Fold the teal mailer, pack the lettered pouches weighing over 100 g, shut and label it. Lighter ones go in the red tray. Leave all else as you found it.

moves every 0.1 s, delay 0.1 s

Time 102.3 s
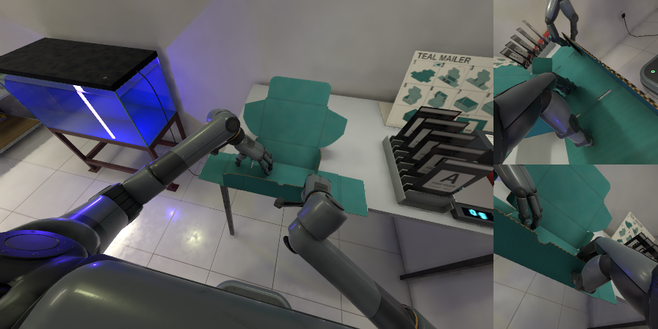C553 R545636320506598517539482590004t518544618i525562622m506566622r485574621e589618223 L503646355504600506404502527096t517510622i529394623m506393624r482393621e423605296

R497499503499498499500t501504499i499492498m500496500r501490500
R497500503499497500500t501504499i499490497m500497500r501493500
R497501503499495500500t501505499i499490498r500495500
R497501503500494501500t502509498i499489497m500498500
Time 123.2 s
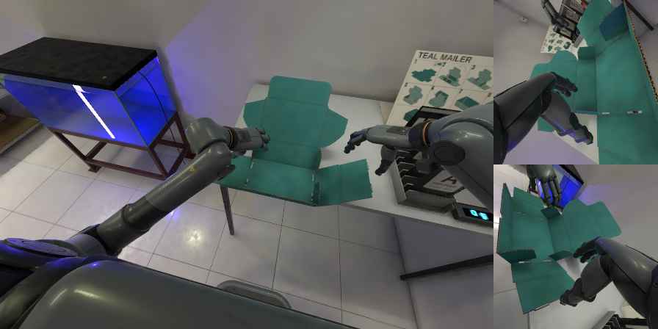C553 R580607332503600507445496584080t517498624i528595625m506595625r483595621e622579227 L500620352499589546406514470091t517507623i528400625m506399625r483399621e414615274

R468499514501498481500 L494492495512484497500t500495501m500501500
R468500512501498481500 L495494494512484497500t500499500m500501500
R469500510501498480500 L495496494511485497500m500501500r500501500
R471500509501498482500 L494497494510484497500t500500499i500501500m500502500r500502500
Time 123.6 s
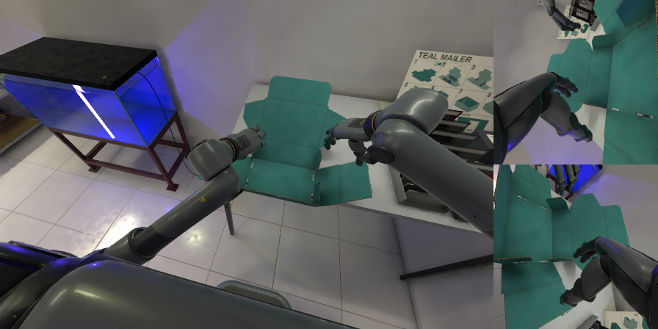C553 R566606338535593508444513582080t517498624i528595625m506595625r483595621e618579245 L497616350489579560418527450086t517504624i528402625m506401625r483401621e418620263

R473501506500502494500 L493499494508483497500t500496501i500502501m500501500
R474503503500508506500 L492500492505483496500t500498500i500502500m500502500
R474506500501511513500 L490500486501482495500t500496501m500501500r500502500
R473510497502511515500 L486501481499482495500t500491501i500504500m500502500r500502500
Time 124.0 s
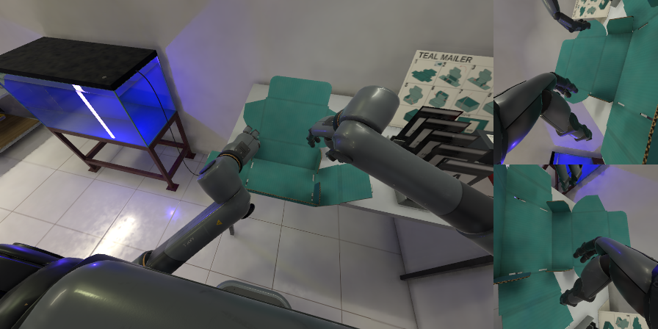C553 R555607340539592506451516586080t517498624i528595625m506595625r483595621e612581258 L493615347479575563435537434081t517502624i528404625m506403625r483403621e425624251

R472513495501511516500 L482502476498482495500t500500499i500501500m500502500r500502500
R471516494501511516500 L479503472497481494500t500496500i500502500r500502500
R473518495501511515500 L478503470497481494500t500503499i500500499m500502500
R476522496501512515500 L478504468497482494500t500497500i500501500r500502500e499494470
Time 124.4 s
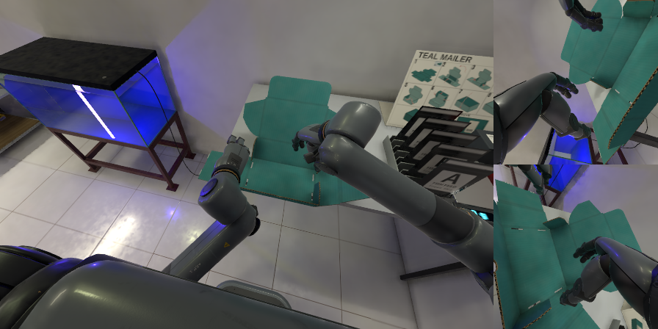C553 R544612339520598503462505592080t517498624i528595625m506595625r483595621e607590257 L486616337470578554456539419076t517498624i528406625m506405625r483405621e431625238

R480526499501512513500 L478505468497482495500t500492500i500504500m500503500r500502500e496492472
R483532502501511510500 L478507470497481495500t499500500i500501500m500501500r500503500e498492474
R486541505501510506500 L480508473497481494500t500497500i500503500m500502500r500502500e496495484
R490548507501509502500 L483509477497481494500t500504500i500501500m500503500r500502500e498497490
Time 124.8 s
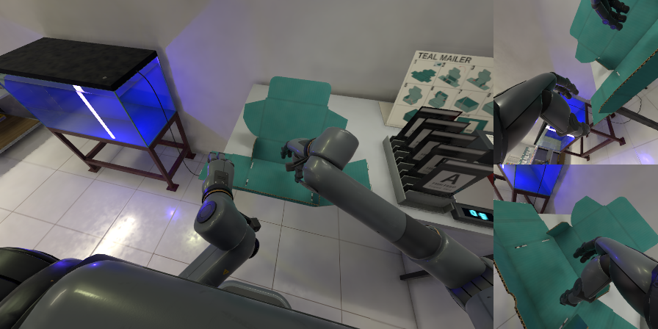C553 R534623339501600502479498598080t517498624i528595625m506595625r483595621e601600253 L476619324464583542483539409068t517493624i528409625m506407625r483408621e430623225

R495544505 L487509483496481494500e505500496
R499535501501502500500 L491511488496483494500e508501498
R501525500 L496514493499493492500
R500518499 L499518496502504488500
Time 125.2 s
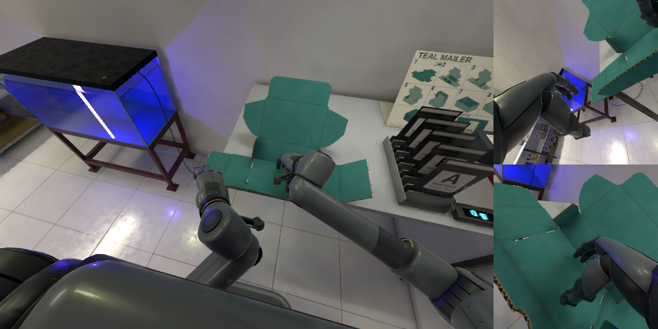C553 R531643340499600503487497599080t517498624i528595625m506595625r483595621e596606250 L470623315464589528513535407070t517497624i527410625m506410625r483409621e431622222

R499509500 L501525497504510486500
L503532496504511485500
L506537496504512485500
Rt502501500 L508536496504512486500
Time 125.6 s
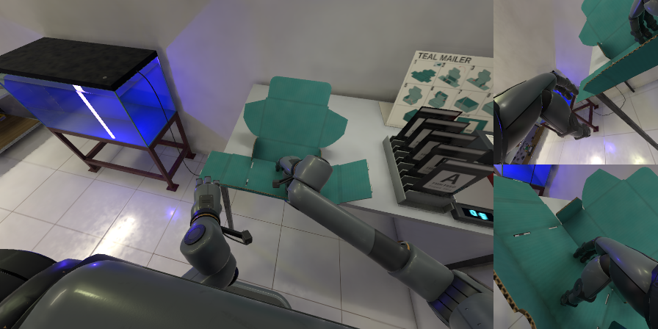C553 R531645341499600503487497599081t515498623i528595625m506595625r483595621e596608249 L472635314487592536508538408070t517497624i527410625m506410625r483409621e417614215

L505524497503508491500
hold
hold
Rt502502501
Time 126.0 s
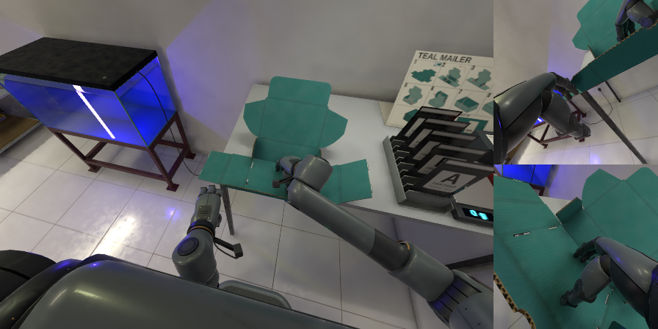C553 R531645341499600503487497599081t516498623i528595625m506595625r483595621e596608249 L474643313501592540504540408070t517497624i527410625m506410625r484409621e407607212

hold
R500506499t503502501 L500501500
R500509499
R500511499
R501512499
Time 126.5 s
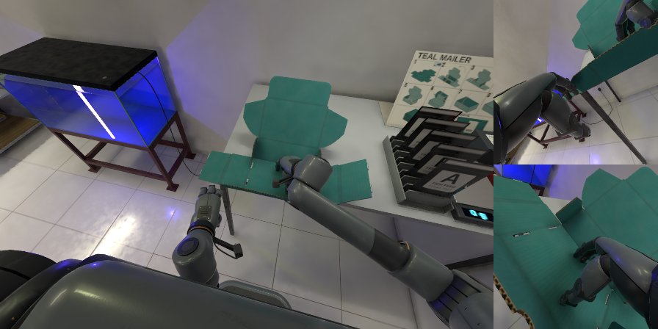C553 R531645341499600503487497599081t516497623i528595625m506595624r483595621e595608249 L474643313500592540504540409070t517497624i527410625m506410625r484409621e407607213

R501513498t503503501
hold
R501513498t503504501
Rt504504501m500501501
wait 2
R501514498m500502501 L508507518499500497500
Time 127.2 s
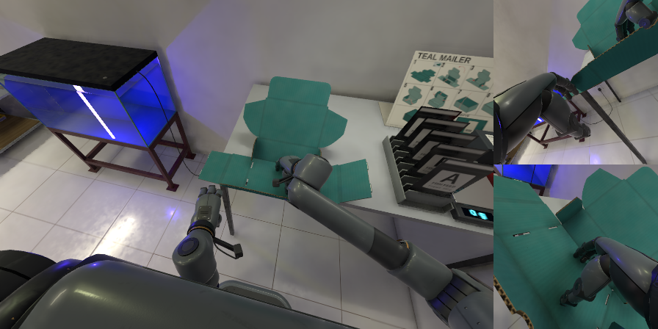C553 R531645341499600503487497599081t516497624i528595625m506594624r483595621e595608250 L474643313500592540504540409070t517497624i527410625m506410625r484409621e407607213

Rt504505501 L515511534499500494500e514523527
Rt504505500 L519501542496502493500e516526536
Rt502504500i500499500m500499500 L522488541493504492500t500499500i500502500m500503500r500502500e516523540
Rt501508501i500496500m500498500 L529480529494508493500t500498500i500501500m500501500r500503500e513517539
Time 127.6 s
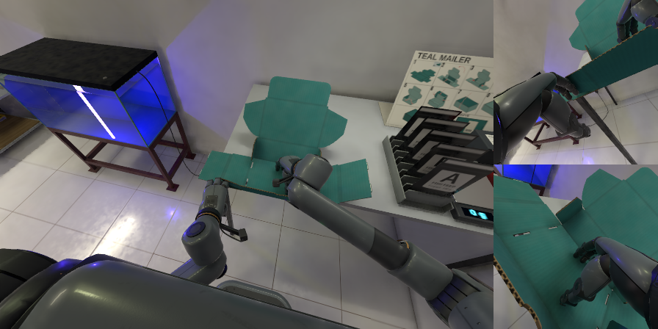C553 R531645341499600503487497599081t516497624i528595625m506595625r483595621e595608250 L479645324507592538505538407070t517497624i527411625m506410625r484409621e412615223

Rt501509501 L533478515495511495500t500488500i500505500m500504500r500505500e509512534
Rt501508501i500498500m500499500 L529484506496509499500t501475498i499512499m500507499
R501514498500500500500t501506501i500501500 L523491504496504503500t502471497i499515499m500510499r500505500
Rt501505501 L518497504496501505500t502473493i499518497m500513498
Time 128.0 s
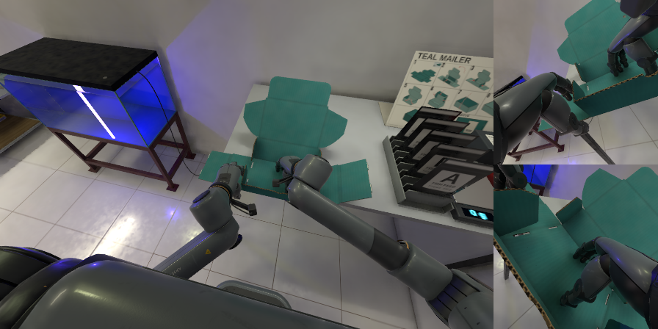C553 R531645341500600503487497599079t516497623i528591625m506595624r483595621e595608250 L491638331518594529497530405059t517490624i527416625m506413625r484413621e418621237

Rt501504501i500502500m500499501 L516498503496501505500t499511501i500497501m500502501r500505500
L513498503496500505500t500519502i501492501m500498501
Rt501503501 L511498502495500506500i501492501m500499501r500505500
R501514498i500501500 L508500501496500505500t500505500i500497500
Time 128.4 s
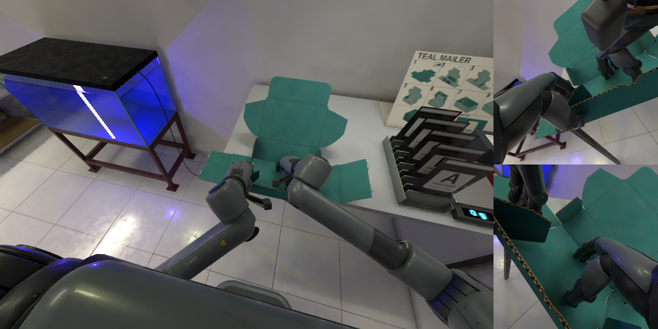C553 R531645341500600503487497599080t515497623i528593625m506594624r483595621e595608250 L499636332511597523493524403042t517480623i526423625m506422624r484419621e426625245

L507500500498501503500t500495500m500503500
Rm500501500 L506500499499501502500i500502500m500501500r500505500
L505500499499501502500t501482497i499510498m500503499
L505500500499501502500t503470492i499518496m500507498
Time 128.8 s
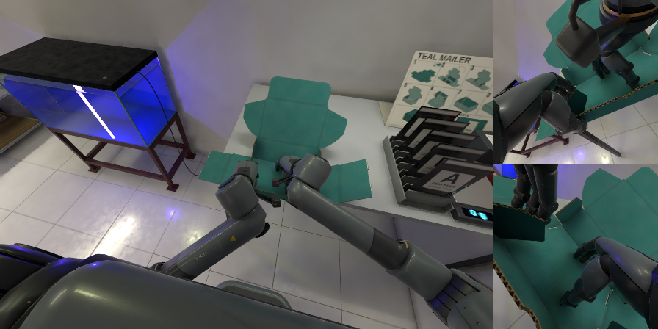C553 R531645342500600503487497599081t515497623i528594625m506594624r483595621e595608250 L501636331506598519492520402047t516485624i527420625m506424624r485423621e430626248

L504500500499501501500t505463487i498522495m500510497
L504500500499501501500t504473490
L503500501499501502500t503480492i499516495m500511498r500505500
Rt502502500 L503499502499502501500t502485494i499512496r501509500
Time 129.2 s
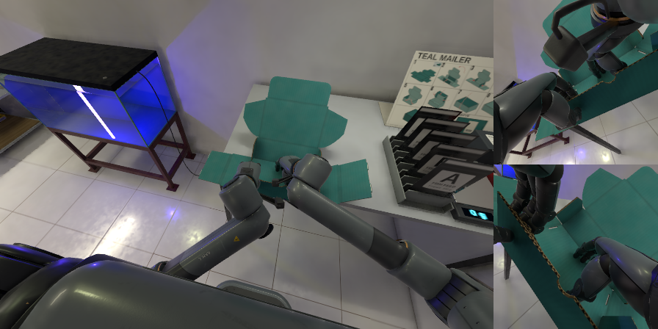C553 R531645342500600502487498599081t515497623i528594625m506595624r483595621e595608250 L503636330504598518490518402006t518459618i525439621m506433622r485427621e431626249

L503499502499503501500t502484494i499513496m500507499r501509500
L504500501499504500500t503485494i499512496m500503500
R502515498 L504500501500505500500t503482492i499515495m500506499r500505500
Rt502503501i500501500 L504500501500506500500t503482493e493498505
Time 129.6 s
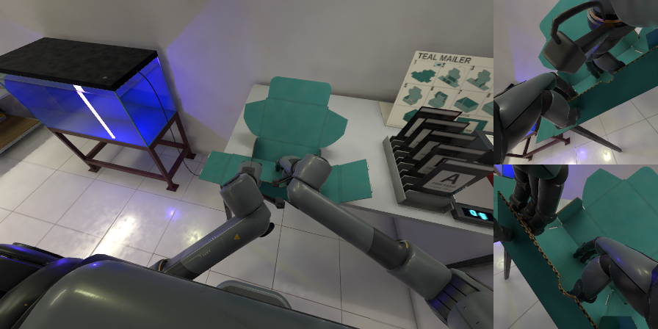C553 R531645341500600502487498599081t515497623i528594625m506595624r483595621e595608250 L503636330502599517486517402003t516459619i525440622m506439621r486435621e431626250

L504500501500506500500t504480491i499517494m500507498r500504500
L504501501500506500500t504478490i499518493m500507497
L504501501500506500500t504476489i498519492m500509497r500503500
Lt504477490m500508497r500503500
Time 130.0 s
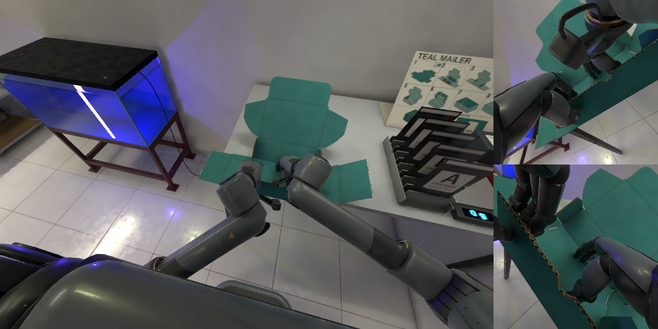C553 R531646342500600502487498599081t515496623i528594625m506594624r483595621e596608250 L503635330503599517479517404002t516459620i525440623m506441622r486440621e428625251

Lt503481492i499515495
L505502501499500499500t502487496i499511497m500505498
L505502502499498499500t501493498i500507498m500503499
L504502502499497500500t501497499i500502499m500501500r500500499
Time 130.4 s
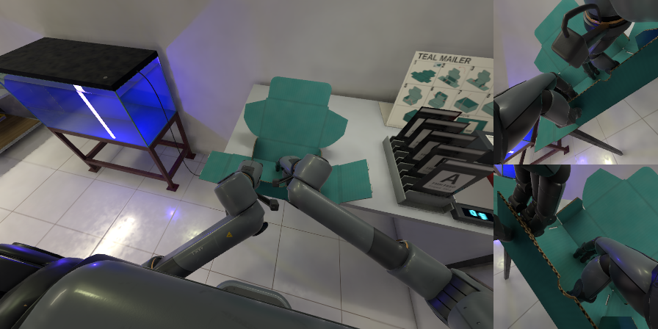C553 R531646342500600502487498599081t515496623i528594625m506594624r483595621e596608250 L503635330504598517476517404002t516459621i525440624m506442623r487443621e428625252

L504502502500497500500t500499499i500500499m500501500r500500499
L503503502500497500500t501499499i500499499m500499499r500499500
L502503503500497500500m500500499
R502515498 L500502503500497500500t502499499i500499500m500499499r500499501
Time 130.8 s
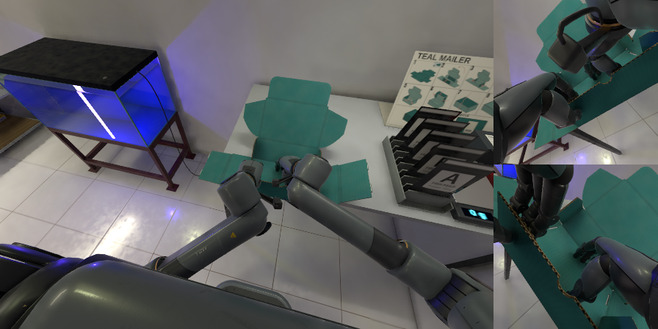C553 R531646342499600502487498599081t515497623i528594625m506594624r483595621e595608250 L504635330504599517481517403005t515462621i525439623m506441623r486442621e430626252

L500501503500497500500t501501499i500496500m500496500r500496500
L499502504499497499500t501512501i501488501m500488501r499491499
L498502505499498497500t502510501i501492501m500493501r499492500
L497501505499498496500t502516502i501488501m500491501r499490500
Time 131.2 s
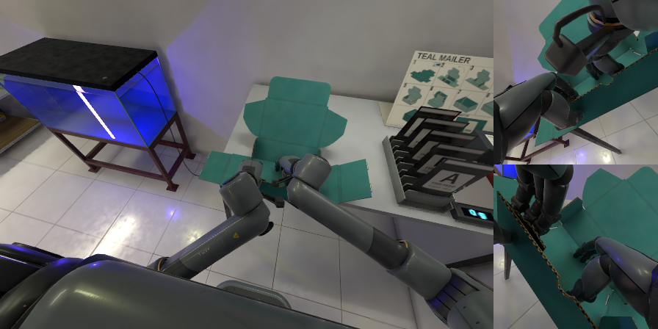C553 R531646342499600502487498599081t515497623i528594625m506595624r483595621e595608250 L503635331504599517486517403015t516466621i525433624m506436623r486438621e431626251

L496501505499499496500t502512502i501491501m500497501
L496501505499499496500t501515501i501489500m500493501r499491500
L494501506500498496500i500498500m500496501r500495500
L493501506500498496500t500509500i500498500m500494501r499494500
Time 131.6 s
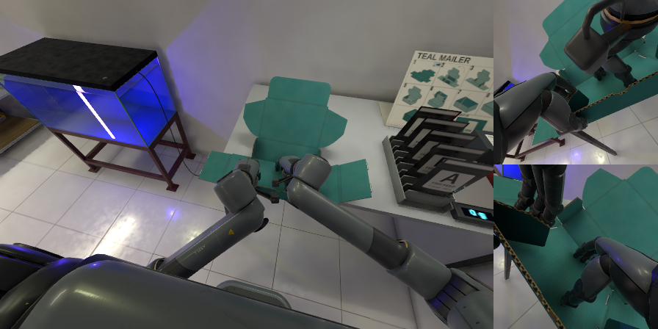C553 R531646342499600502487498599081t515497623i528594625m506595624r483595621e595608250 L502635333509598516489517402044t518484624i527420625m506427624r485427621e430626250

L491501505499499496500t499501500i500499500m500495500r500495500
L488501505497499495500t499498500i500497500m500495500r500495500
L483501505495500493500t499498500i500496500m500495500r500495500
L474501505494501492500t499500500i500496500m500496500r500496500
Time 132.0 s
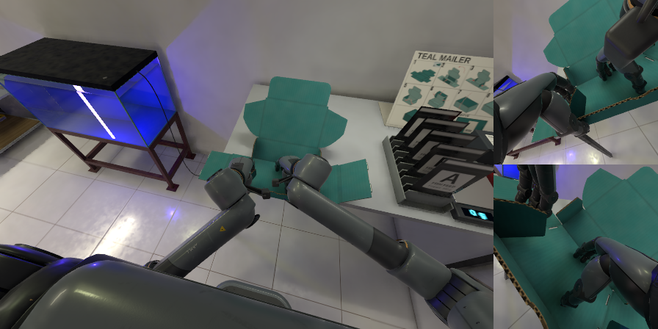C553 R531646342499600502487498599081t515497623i528594625m506594624r483595621e595608250 L498635334516598514492516402055t518491624i527417625m506420625r484420621e427625247

L469500504493501492500i500498500m500497500
L478500502495500494500i500501500
Li500502500
L500501502
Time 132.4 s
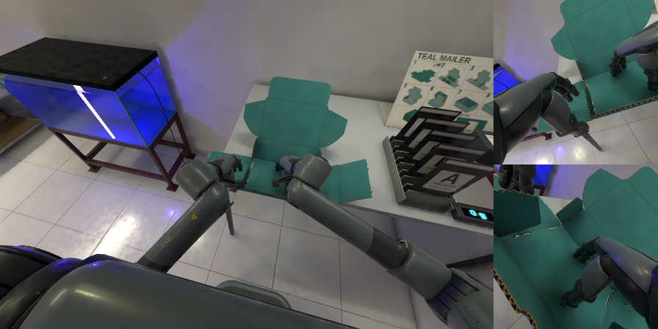C553 R531646342500600502487498599081t515496623i528594625m506594624r483595621e595608250 L488635335526596507492509401059t517490624i527414625m506416625r484416621e421623242

hold
hold
hold
L501501502
L501501503
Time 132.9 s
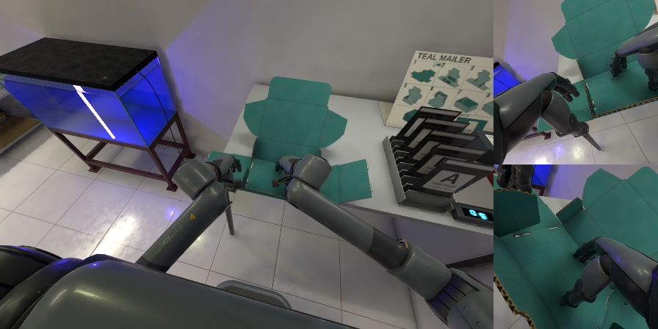C553 R531646342499600502487498599081t515496623i528594625m506594624r483595621e595608250 L488635335527596506492508401058t517491624i527416625m506416625r484416621e421623242

hold
hold
hold
L490496502t500503500i500498500m500497500r500497500e491497501
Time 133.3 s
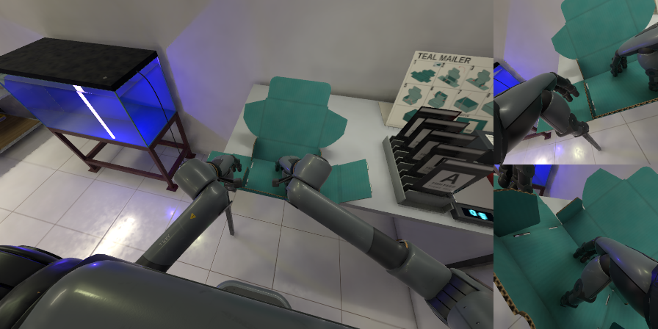C553 R531646342499600502487498599081t515496623i528594625m506594624r483595621e595608250 L488635335527596506492508401058t517491624i527416625m506416625r484416621e421623242

L481490503
L483491503501502496500t500505500i500495500m500495500r500495500
L490497502502503492500t500502500i500497500m500498500r500497500
L495501503503504488500t500505500i500495500m500495500r500495500
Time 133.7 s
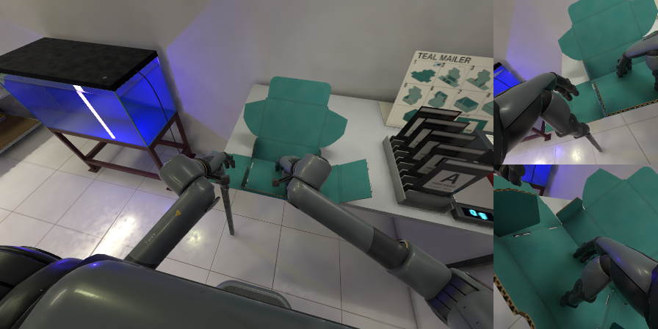C553 R531645342500600502487498599081t515496623i528594625m506594624r483595621e595608250 L482631335531595507491510401066t517494624i527412625m506412625r484412621e417621241

L498502504503506485500t500503500i500498500m500497500r500497500
L499503505504506483500t500506500i500495500m500494500r500495500
L499503505505506483500t500503500i500497500m500497500r500497500
L499503506505506483500t500505500i501494500m500495500r500495500
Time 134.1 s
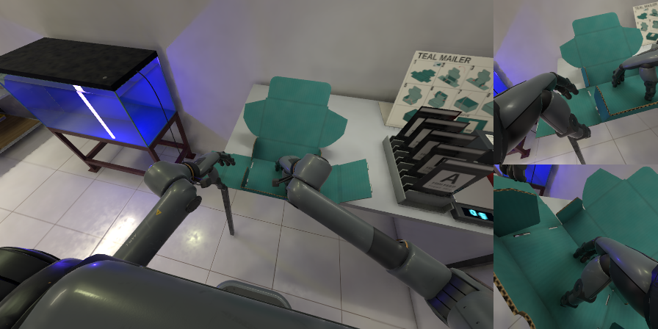C553 R531645342499600502487498599081t515496623i528594625m506594624r483595621e595608250 L482631337552585508486518403076t517499624i528408625m506407625r483407621e412618234

L498503506504506483500i500497500
L499503506504506482500t500505500i500495500m500495500r500495500
L499503506504506482500
L499503506502508484500t500504500i500496500m500496500r500496500
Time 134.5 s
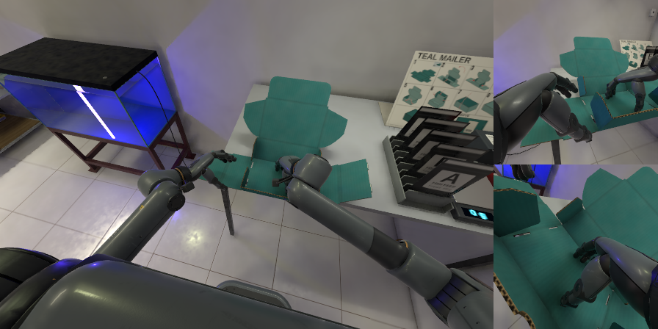C553 R531645342499600502487498599081t515496623i528594625m506594624r483595621e595608250 L482631338572569507482529406086t516505624i528402625m506402625r483402621e404613233

L500502506499510486500e468476530
L502499507497512488500t500502500i500498500m500497500r500497500e482485530
L506494506496513488500t501502500i500498500m500497500r500497500
L509490505496514487500
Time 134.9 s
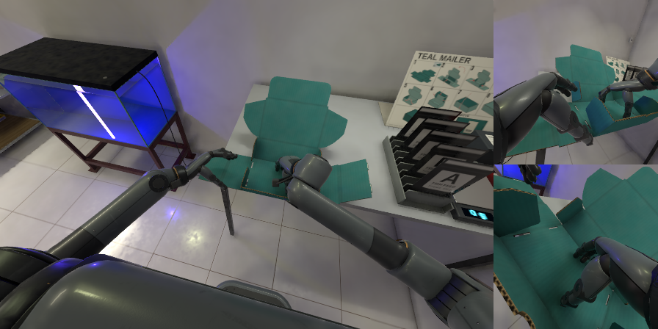C553 R531646342500600502487498599082t515496623i528594625m506594624r483595621e595608250 L483631340585553495474533409094t516508623i529398625m506398625r482398621e392604243

L511488504497515487500t500502499i500498499m500498499r500498500
L513486503497515487500
L514484503497515487500t500501500i500498499m500499500
L515483503497514488500t500502500i500496499m500498501r500498500
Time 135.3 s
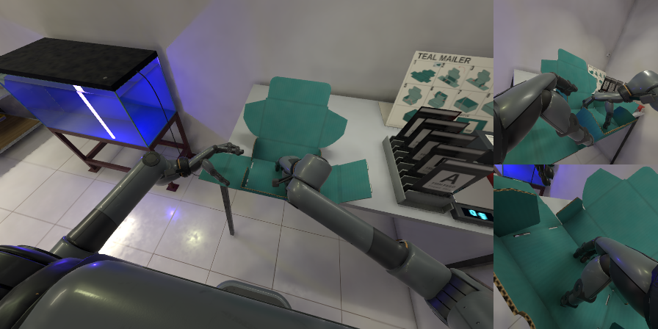C553 R531646342500600502487498599082t515496623i528594625m506594624r483595621e595608250 L487626340590537477463534414096t517510623i529399625m506396624r482396621e399611251

L516482503497514488500t500499500i500497499m500501500r500501500
L517481502496514488500t500502499i501494498m500498500r500498500
L517482502497514489500
L511488502498509493500
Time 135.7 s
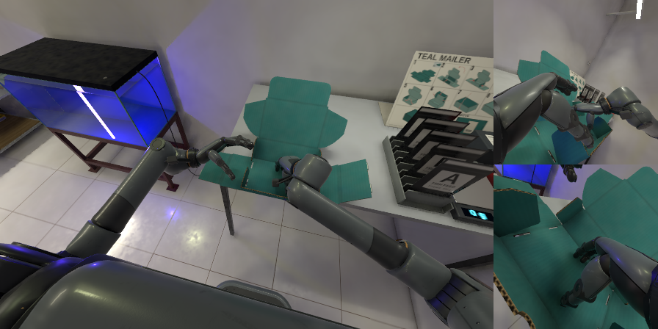C553 R531646342500600502487498599082t515496623i528594625m506594624r483595621e595608250 L493617340588519457452539421096t517511622i529398625m506396625r482395621e407615261

L504496502499503497500
hold
hold
hold
